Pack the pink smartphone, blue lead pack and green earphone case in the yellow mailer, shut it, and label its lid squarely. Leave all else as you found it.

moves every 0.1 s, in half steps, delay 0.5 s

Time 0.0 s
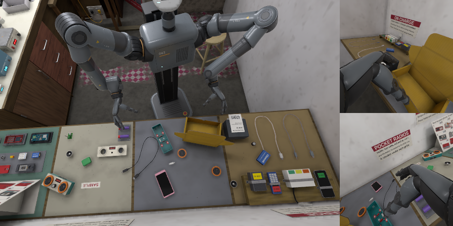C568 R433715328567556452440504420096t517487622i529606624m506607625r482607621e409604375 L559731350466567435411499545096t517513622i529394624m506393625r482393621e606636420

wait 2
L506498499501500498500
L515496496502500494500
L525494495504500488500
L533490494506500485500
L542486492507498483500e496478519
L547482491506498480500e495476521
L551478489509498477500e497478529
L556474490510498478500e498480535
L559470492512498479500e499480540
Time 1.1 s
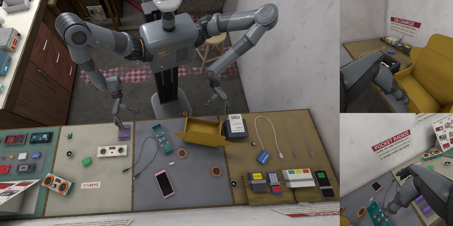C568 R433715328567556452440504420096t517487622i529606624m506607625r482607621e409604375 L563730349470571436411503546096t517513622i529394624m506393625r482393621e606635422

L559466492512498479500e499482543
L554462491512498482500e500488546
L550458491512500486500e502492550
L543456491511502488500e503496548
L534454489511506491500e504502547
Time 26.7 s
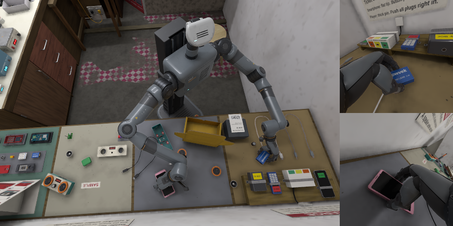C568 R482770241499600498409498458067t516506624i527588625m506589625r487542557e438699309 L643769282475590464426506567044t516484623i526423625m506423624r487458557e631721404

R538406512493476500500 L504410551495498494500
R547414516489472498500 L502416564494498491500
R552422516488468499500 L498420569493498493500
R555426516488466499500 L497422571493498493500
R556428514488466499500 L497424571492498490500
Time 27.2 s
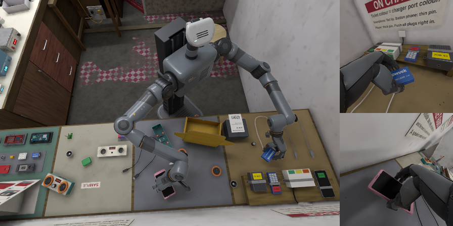C568 R483752241499600497410498456067t517505624i527588625m506589625r487542557e436690310 L644750285476590463426507567044t516484623i526423625m506423624r487458556e635714408

R556430514487466498500 L499422572492498490500
R555430516488466496500 L498420574491496492500
R555432516489466498500 L499422575493496493500t503484498r500499500e503464570
R555434516488466499500 L498422574494498491500
R554440513487466498500 L499422572494498491500
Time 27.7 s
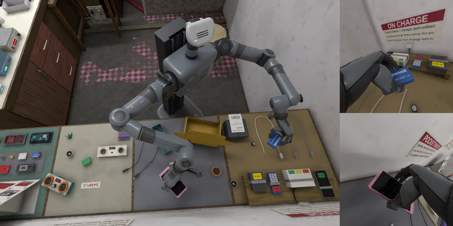C568 R497729245503599487427493432067t517505624i527588625m506589625r487542557e435676314 L644727303484589457425518564044t516484623i526423625m506423624r487458556e642706425

R554442513487466498500 L500420570491498492500
R553446515487466498500 L501422573491498492500
R553450515488466496500 L499422572491498492500
R553454515489468498500 L500428568493496493500
R554456513488466499500 L500434560493496493500
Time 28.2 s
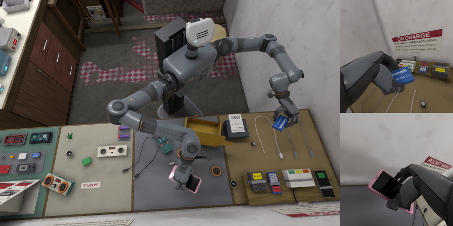C568 R513711249510597478452485414067t517505624i527588625m506589625r487542557e436665319 L643706322493586450426529560045t517484624i526423625m506423624r486457556e643696444

R554462513487466498500 L499454540496500495500
R554464513488466496500 L497472525499500497500
R557468512488466496500 L501486513
R555470511487466498500e504546466 L502496501498500499500
R555474511487466498500e507548466 L504500498t501484497m500506499
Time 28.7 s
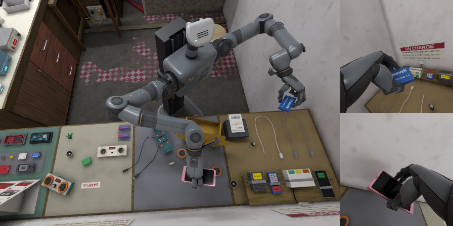C568 R528697253520594472481475405067t517505624i527588625m506589625r487542557e436661322 L642685341502582443427540555045t518484624i526423625m506423624r486457556e635679466

R559476514487464498500e511546466 Le503502499
R556476514487466498500e517542468
R554474513487466498500
R554476513489466498500 L499500502
R553478512489468498500
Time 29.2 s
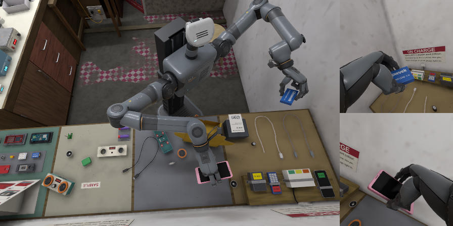C568 R542688257531590469511464407067t517505624i527588625m506589625r487542557e436668316 L642679345505581442428543555045t518484624i526423625m506423624r486457556e622661475

R540482508491474499500
R527488506494484498500
R511492505497492498500
hold
R499500502
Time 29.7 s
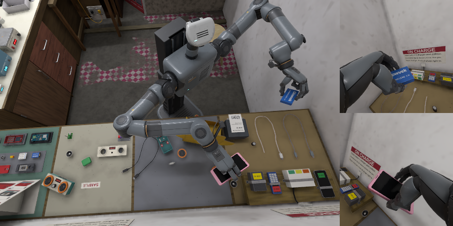C568 R558682261542586471539454420067t517505624i527588625m506589625r487542557e441679308 L642679345505581442428543554044t517484623i526423625m506423624r486457556e622661475

R500500500
hold
hold
hold
L497500501
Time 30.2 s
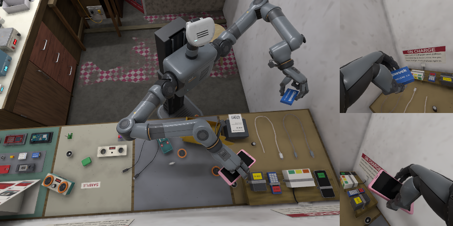C568 R563679262546584472547450427067t517505624i527588625m506589625r487542557e444683305 L642679345505581442428543554044t517484623i526423625m506423624r486457556e622661476

hold
hold
hold
B497500498
B488500490
B475501477
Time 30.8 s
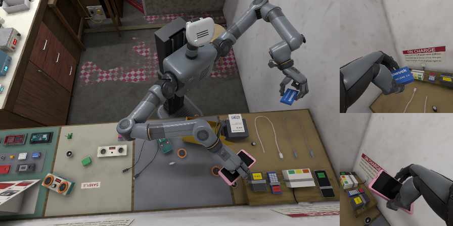C568 R563679262546584472547450427067t517505624i527588625m506589625r487542557e444683304 L642680345505581442428543554044t517484623i526423625m506423624r486457556e622661476

R491494506t503517500i499490500m500492499r500501500 B462501465
L487492508 B452502457
B445502451
R497496505 B439503445
L502500501 B438503445
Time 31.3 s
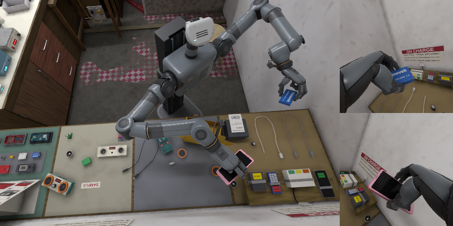C568 R560680262545585472546451426067t517505624i527588625m506589625r487542557e442683307 L640680345503581442429543556044t517484623i526423625m506423624r486457556e621661476

B439503446
Rt500517499m500493499 B442503450
B449502455
R503500499 B459502464
B469501474
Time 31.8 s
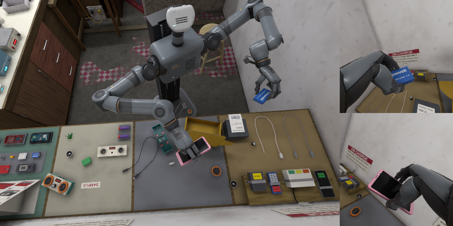C568 R513679281539584464531451419067t518505624i527588625m506589625r486543556e409683343 L607680347493581442441543568044t517484623i526423625m506423624r486457556e615662478

R507504493 L506504495 B482501485
R507502493
L506504495502500501500
L505504493
hold
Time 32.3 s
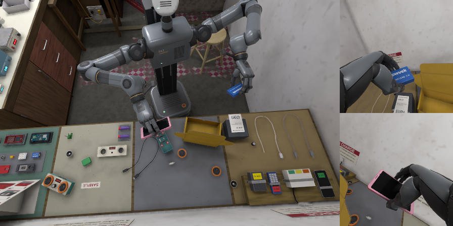C568 R474679308533584457517450415067t517505624i527588625m506589624r486543556e381683388 L578679356483581444453543577044t517484623i526423625m506423624r486457556e609662483

hold
hold
hold
hold
hold
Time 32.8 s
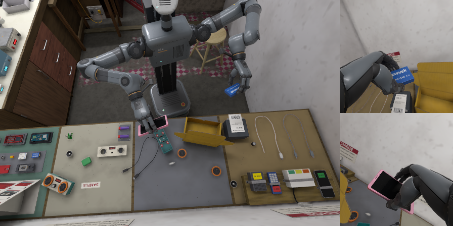C568 R472680309532585457516451414067t517505624i527588625m506589624r486543556e378683394 L577680356482581445454542578044t517484623i526423625m506423624r486457556e607661485

hold
R509504508 L505504506t500484498
R521510515502502501500 L516512511501498503500
R543522525506506502500 L532522520503494507500
R561530535509506504500 L548530528504490508500
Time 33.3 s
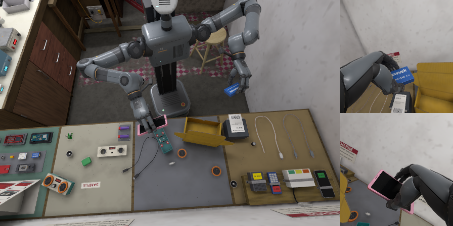C568 R472679309532584457515450415067t517505624i527588625m506589624r486543556e378683394 L576680357482581445454543578044t517484623i526423625m506423624r486457556e608661484

R575538542509508504500 L564538534505488511500
R582542547509508504500 L570544539504488512500
R582544549511508505500 L572546540504486512500
R582542549511508505500 L569546540505486511500t503484497
R582544547511508505500 L562542538505488511500
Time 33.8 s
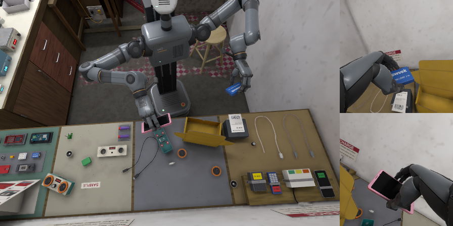C568 R478683314530586459513453413067t517505624i527588625m506589624r486543556e381686390 L581683360481581445451540577045t516484624i526423625m506423624r486457556e601654490

R583548542512510504500e590512447 L553536532506490509500
R583552538514510505500 L539526522504492505500
R582554532515510506500 L523516513502496504500
R581558524515510506500 L510508507
R580564514515512506500
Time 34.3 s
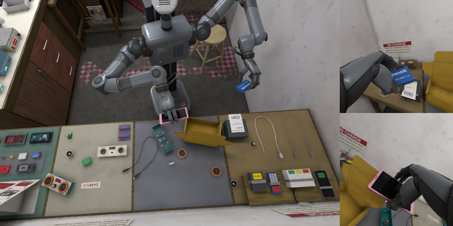C568 R500695327523591465508462408067t517505624i527588625m506589624r486543556e399694372 L599695371480581445437532571044t516484624i526423625m506423624r486457556e592650501

R576570499517514507500
R570574483517514507500e583516496
R562578467519514508500e572512501
R551576455520514506500e563510504
R543572452518514505500
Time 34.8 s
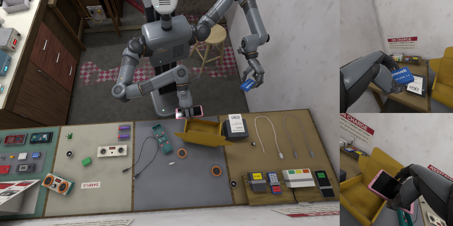C568 R522710336515596475500475403067t517505624i527588625m506589624r486543556e425698361 L607700375478581446433528569044t517484623i526423625m506423624r486457556e592653505

R538564456514512505500
R527546468511508502500
R516528480507506500500
R505512489
hold
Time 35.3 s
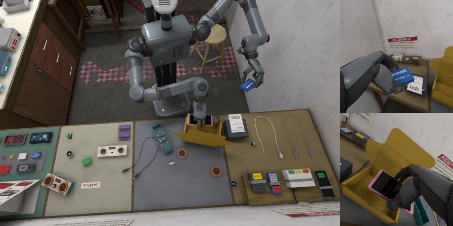C568 R539732330504600491488492401067t517505624i527588625m506589624r486543556e448702361 L607700375478581446433528569044t517484623i526423625m506423624r486457556e592653505

hold
hold
R499510497
R499522494
R498540492
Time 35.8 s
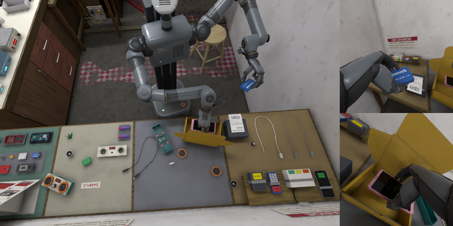C568 R544741324501600498482499402067t517505624i527588625m506589624r486543556e458704363 L607700375478581446433528569044t517484623i526423625m506423624r486457556e592653505

R500556490
R499564494
R499564497e501520506
R500562500e501518506
R499558502
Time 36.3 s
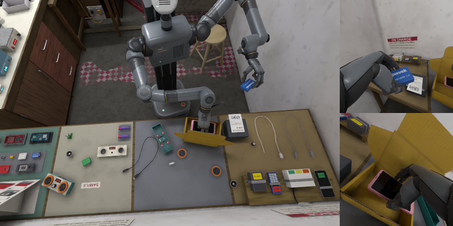C568 R544744323502600498482498402067t517505624i527588625m506589624r486543556e458705364 L607700376478581446433528569044t517484623i526423625m506423624r486457556e592653505

R499546502
R498532499 L500498500
R500522500
R500516500500502500500
R500510500t500517499
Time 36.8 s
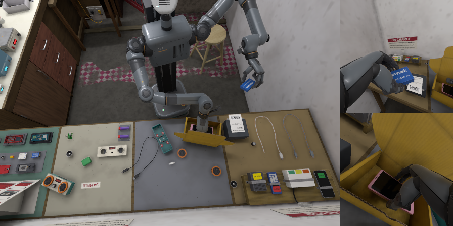C568 R544762322501600498482498402067t517505624i527588625m506589624r486543556e458711365 L607700375478581446433528569044t517484623i526423625m506423624r486457556e592652505

hold
hold
hold
Rt501509500i500495500m500496499
Rt501500500i500499500m500499500
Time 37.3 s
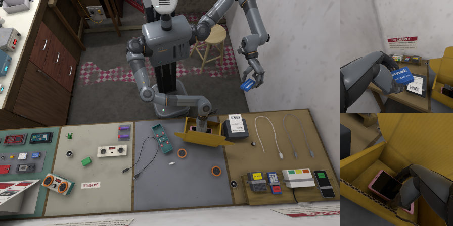C568 R544769322501600498481498402067t517505624i527588625m506589624r486543556e458715367 L607700375478581446433528569044t517484623i526423625m506423624r486457556e592653505

Rt500499500i500501500m500501500
Rt500499500i500502500m500502500
Rt500499500i500503500m500503500
Rt500498500i500503500m500503500
Rt500492500i501508500m500507500r500499504
Ri501506500r500499505
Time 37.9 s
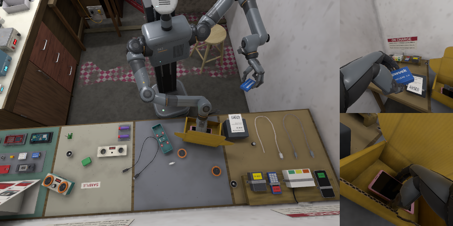C568 R544770322502600498481498402068t516504623i527588625m506589624r486543556e459715367 L607700375478581446433528569044t517484623i526423625m506423624r486457556e592653505

Rt501495500r500499505
Ri500501500r500499505
R499494502r500499505
R499480502r500499504
R500462500
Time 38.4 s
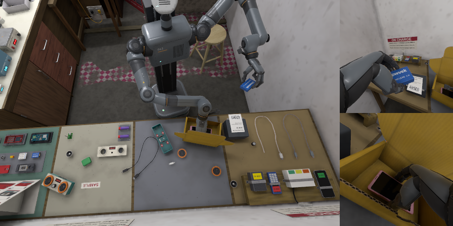C568 R544769322502600498481498402076t516500623i528593625m506594624r486543557e459715367 L607700375478581446433528569044t517484623i526423625m506423624r486457556e592653505

R500448500
R500428500r500500501e496466488
R499410502e497458486
R499408509e498460489
R499420523
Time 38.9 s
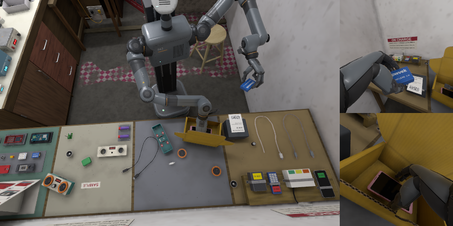C568 R544768322502600498481498402086t517495623i528598625m506598624r487541565e458715367 L607700375478581446433528569044t517484623i526423625m506423624r486457556e592653505

R481440531498504499500
R450456531496510495500
R419472527495516494500e431508491
R401480524493520493500e410484489
R395484522493522493500e402458491
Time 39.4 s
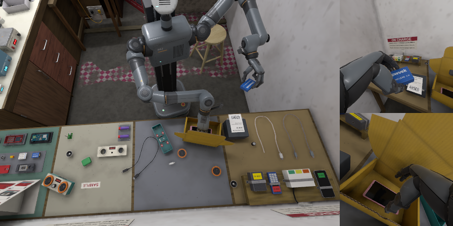C568 R544747323502600498481498402086t517495623i528598625m506598624r487541567e458706364 L607700375478581446433528569044t517484623i526423625m506423624r486457556e592653505

R395486522493522493500e401460500
R395488518494522491500e403480511 Lt503484498m499507499
R392492513496520492500
R391498503496518495500
R390502495496518495500
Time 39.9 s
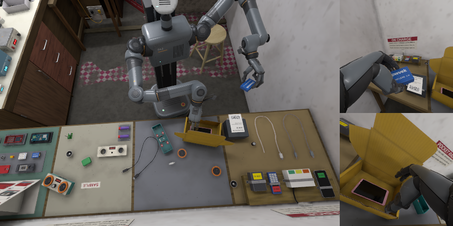C568 R529736330506600493470495405086t517495623i528598625m506598624r487541567e443704361 L607700375478581446433528569044t517484623i526423625m506423624r486457556e592653505

R391504488496516495500
R394506485496514495500e402480554
R396508482495514497500e412470558
R395510479495514497500
R397510477496512495500
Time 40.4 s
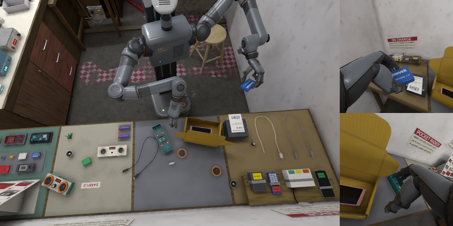C568 R500733333512598485453492412086t517495623i528598625m506598624r487541567e416699364 L607700375478581446433528569044t518484624i526423625m506423625r486457556e592653505

R399512474496510495500
R400512472495510497500
R398514471497510498500
R401514468498510496500 Lt500484497m499506498
R402516466496510495500
